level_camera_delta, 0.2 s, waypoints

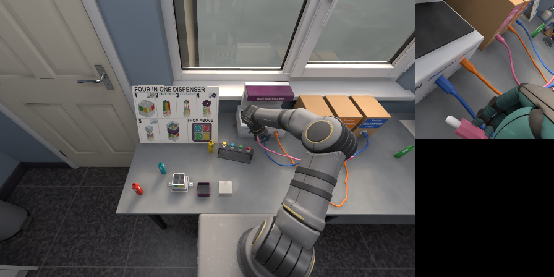R 247 677 522, -14 98 12, 99 14 0, 9, tips 11 28 104, 20 50 105, 4 49 104. Base. Head 0 52. Camera 772, 0 79 61, 100 0 0

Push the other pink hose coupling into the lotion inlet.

R485541514503500500491t503522491i498488495m501490496
